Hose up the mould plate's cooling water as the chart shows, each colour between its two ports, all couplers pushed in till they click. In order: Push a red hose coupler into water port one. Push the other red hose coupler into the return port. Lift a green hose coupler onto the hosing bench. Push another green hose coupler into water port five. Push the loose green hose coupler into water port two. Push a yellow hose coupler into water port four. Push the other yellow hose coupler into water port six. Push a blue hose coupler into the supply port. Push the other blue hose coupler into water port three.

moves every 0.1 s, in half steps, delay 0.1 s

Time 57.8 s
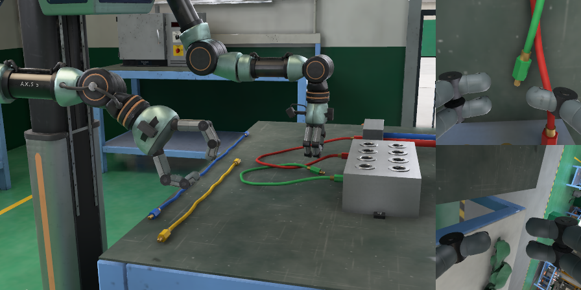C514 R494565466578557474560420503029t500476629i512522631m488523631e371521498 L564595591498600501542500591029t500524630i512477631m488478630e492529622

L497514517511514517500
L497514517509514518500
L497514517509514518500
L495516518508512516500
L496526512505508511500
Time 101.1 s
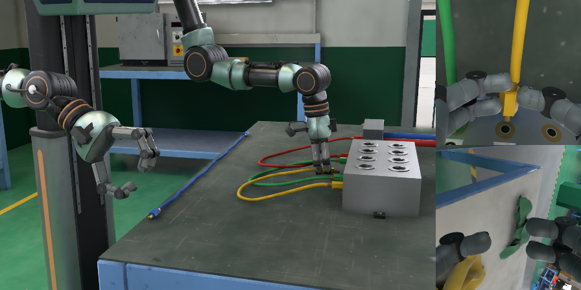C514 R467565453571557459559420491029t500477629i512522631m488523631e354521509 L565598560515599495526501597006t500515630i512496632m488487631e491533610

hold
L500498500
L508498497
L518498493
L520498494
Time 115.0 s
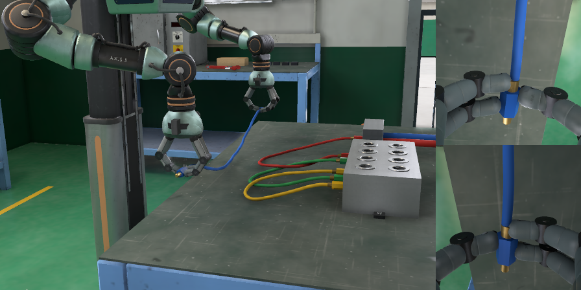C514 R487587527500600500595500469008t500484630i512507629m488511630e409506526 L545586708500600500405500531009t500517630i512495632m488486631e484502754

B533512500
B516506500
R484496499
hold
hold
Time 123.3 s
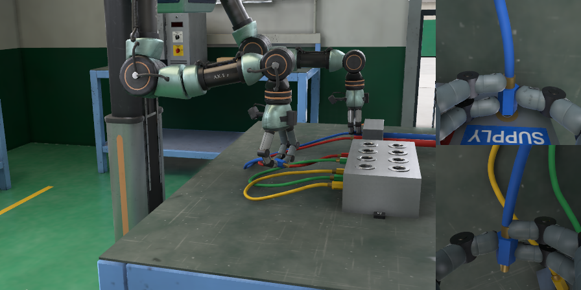C514 R532586538500600500566500575008t500484630i512507628m488511630e456536560 L610598663506600498530500595011t500516630i512491631m488485631e530530685

Li500506499
Li500506499
Li500507499
Lt500494498i500505497m500503499
Lt500489494i500508494m500508496
Lt500485491i500511491m500511494
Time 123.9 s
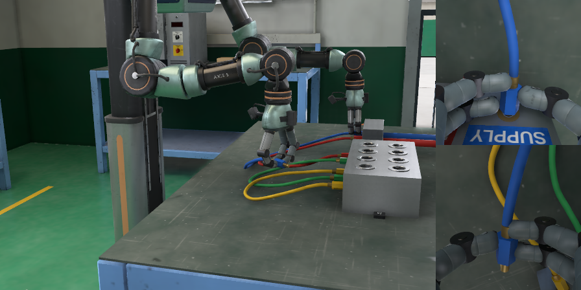C514 R532586538500600500566500575008t500484630i512507628m488511630e456536560 L610597662506600498530500595009t500516630i512494632m488486630e530530685

Lt500488493i500510494m500507497
Li500510494
Lt500487492i500511494m500509496
Lt500486491i500512493m500510496
hold
Lt500485490m500510495
hold
L506500499i500512492
L514500497
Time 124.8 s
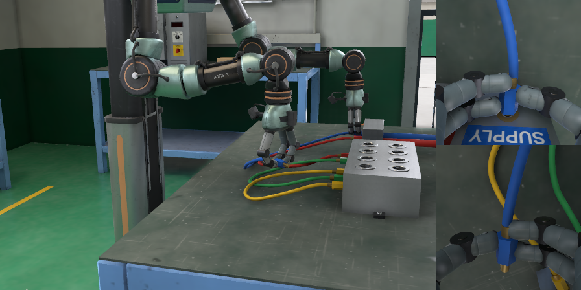C514 R532586538500600500566500575008t500484630i512507628m488511630e456536560 L610598662506600498530500595007t500515631i512495631m488487630e531530685

L526498493
L536498490
L538498491
L532498492
L530498493
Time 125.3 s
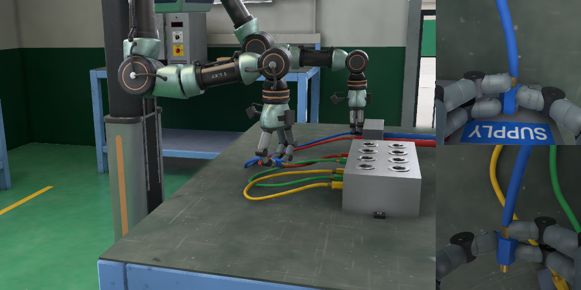C514 R531586538500600500566500575008t500484630i512507628m488511630e456536560 L611598662504600499530500595007t500515630i512495631m488487629e534528683

L529498494
L521498496
L509498500
L499498503
R503500501 L494498505
L491500505
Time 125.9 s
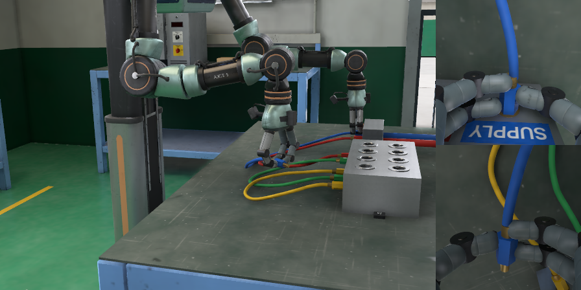C514 R533586538500600500566500575008t500484630i512507628m488511630e456536560 L611597662506600498530500595007t500515630i512495631m488487629e532529684

hold
hold
L496500502t500487491i500510493m500509496
L500498500t500494495i500501497m500503499
Lt500502498i500490499m500496501
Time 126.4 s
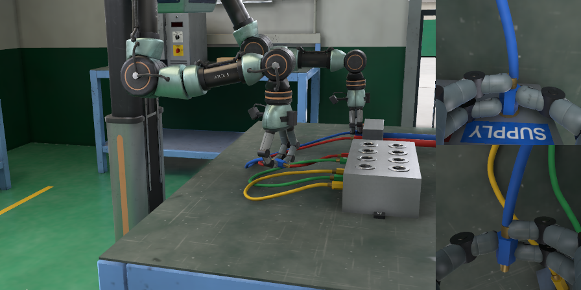C514 R532586538500600500566500575008t500484630i512507628m488511630e456536560 L611597662506600498530500595007t500515631i512494631m488487629e531530685

L500496500t500507500i500486500m500493502
L496488502t500508501i500486500m500492502
L492474502t500505500i500491500m500495501
L480442508498494496500i500497500
L473412514494486492500t500501499i500498500m500498500
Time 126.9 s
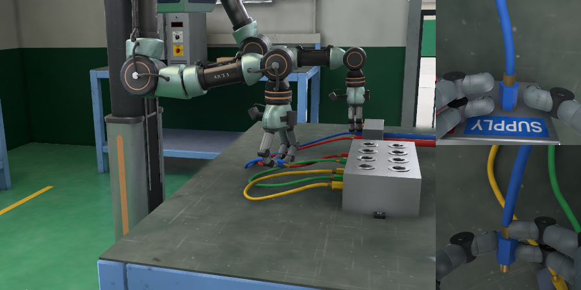C514 R533586538500600500566500575008t500484630i512507628m488511630e456536560 L610592663507600498529500596025t500521630i512479631m488480631e529531686

L470414520486472482500t500502500i500498500m500498500
L474436523481458476500
L476456524474452473500
L482468523472452472500
L484474522468452474500
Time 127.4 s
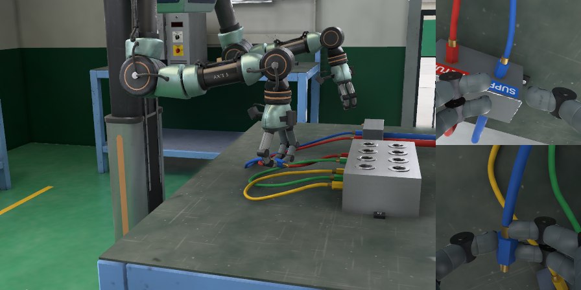C514 R532586538500600500566500575008t500484630i512507628m488511630e456536560 L604576668530595488496514599028t500523630i512478631m488478631e513535701

L485476519465452476500
L485478519463454476500
L486478521461458477500
L486478521458458479500
L486480521453460479500
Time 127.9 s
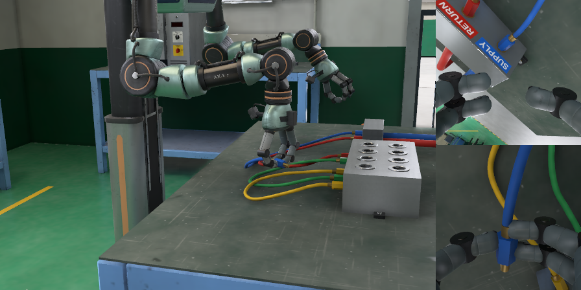C514 R532586538500600500566500575008t500484630i512507628m488511630e456536560 L601570672556580476466548580029t500523630i512477631m488478631e497531721

L488480520451462480500
L487480518452466482500
L490482514459474486500
L490486512469480489500
L495492507483488493500
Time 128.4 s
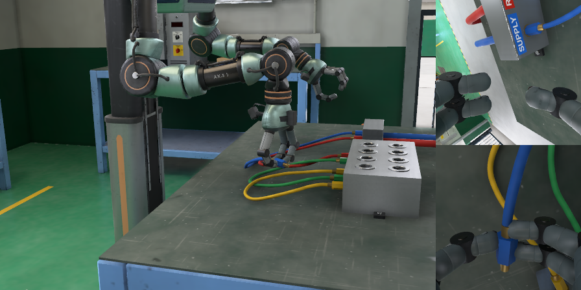C514 R532586538500600500566500575008t500484630i512507628m488511630e456536560 L599566676573561468457577548029t500523630i512477631m488478631e488523733

L496496502494496497500
hold
hold
B500504503
B501517511
B501533522
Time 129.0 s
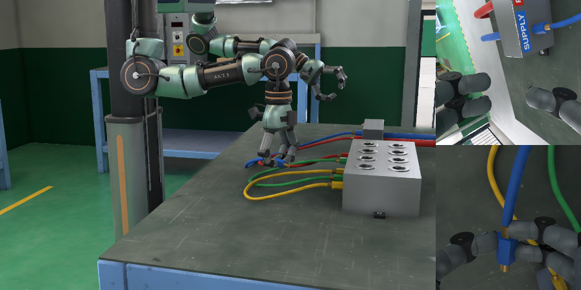C514 R533586539500600500566500575008t500484630i512506628m488511630e458536562 L599565678575557468457580542029t500523630i512477631m488478631e486522737

B500545529
B500547531
B501541526
B501524516
hold
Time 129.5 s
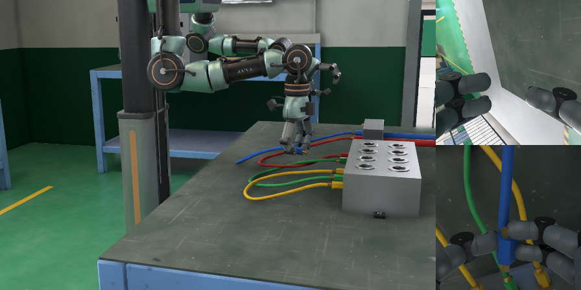C514 R549585569500600499558501581008t500484630i512506628m488511630e471536581 L602566713578557474453580537029t500523630i512477631m488478631e483522758

hold
hold
hold
hold
hold
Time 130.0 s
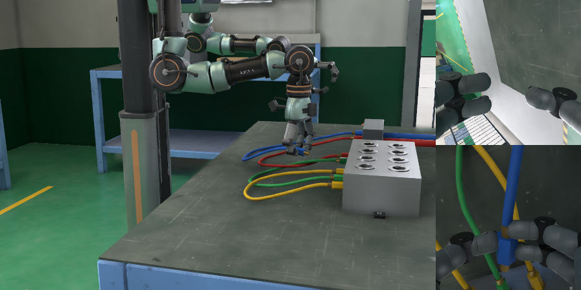C514 R548587566500600501558499581008t500484630i512506628m488511630e471536581 L600565710578557476453580538029t500523630i512477631m488478631e483522757

hold
hold
hold
hold
R514502507499486498500
